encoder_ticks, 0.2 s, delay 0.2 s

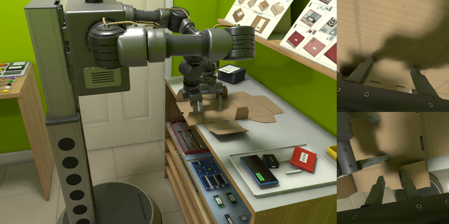R joints 91 11 -112 120 -60 -25 18, 428 -35 50, 22 23 -95, -4 -97 -24, 36. L joints 85 9 -109 85 -51 2 74, 521 -12 17, -1 -34 -94, 100 -4 0, 80. Torso joints 724. Base. Camera 15 -1040 633, 25 84 -49, 96 -27 1
3088,2174,769,3411,1365,1762,2250,36,3014,2151,811,3016,1470,2074,2887,80,724,0,0,2048

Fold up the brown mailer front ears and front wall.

3171,2004,681,3590,1247,1619,2644,0,3005,2149,805,3008,1475,2069,2881,80,721,0,0,2048
